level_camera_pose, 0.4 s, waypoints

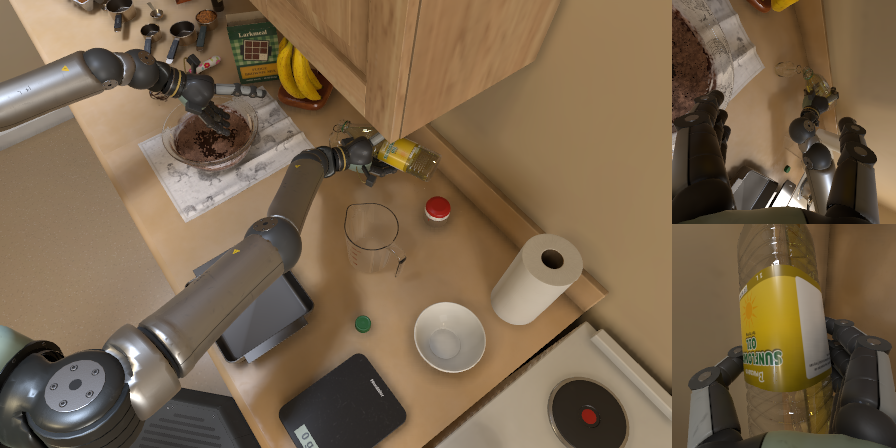R 138 933 759, 90 20 38, -15 98 -15, 63, tips 0 -40 144, 23 44 146, 0 41 146, -23 32 146. L -236 808 773, 72 67 18, 69 -72 -7, 126, tips 0 76 145, 23 -74 147, 0 -74 147, -23 -74 147. Camera 1044, -2 87 50, 100 2 0
R534733440590520538485598485063t500500500i500500500m500500500r500500500 L441702443572567518569428493126t500500500i500500500m500500500r500500500

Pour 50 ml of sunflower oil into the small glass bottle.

R534733440590520538485598485049t500527494i500480498m500483498r500487498
